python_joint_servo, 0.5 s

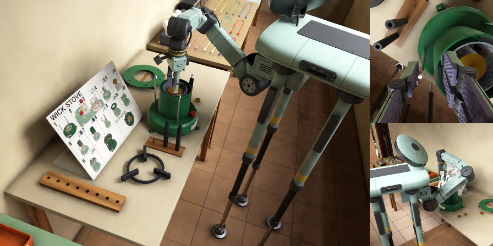R joints 7 117 -64 108 -55 103 57, 441 325 266, -1 -1 -100, 82 -58 0, 32. Torso joints 618. Base. Camera -123 1125 959, 39 -63 -67, -80 -60 10
arm.servo_j([0.121, 2.034, -1.122, 1.890, -0.967, 1.804, 0.996])
arm.gripper.move(0.032)
torso.move(0.618)
base.move(0.000, 0.000, 0.000)

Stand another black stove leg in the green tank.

arm.servo_j([-0.129, 1.963, -1.298, 1.863, -1.112, 1.691, 1.215])
